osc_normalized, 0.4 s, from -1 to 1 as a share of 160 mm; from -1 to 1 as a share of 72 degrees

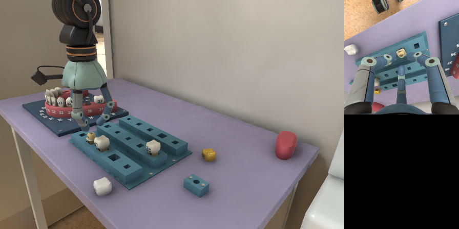R 347 -12 81, 1 0 -100, 80 60 1, 29, tips 0 -22 146, 20 11 147, -19 11 146. Base. Camera 94 -510 335, 68 62 -40, 68 -73 4

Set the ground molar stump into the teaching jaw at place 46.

[0.001, -0.006, -0.163, 0.000, 0.001, 0.006, 0.59, 0.000, 0.000, 0.000, 0.000, 0.000, 0.000, 0.000, 0.000, 0.000, 0.000, 0.000, 0.000]
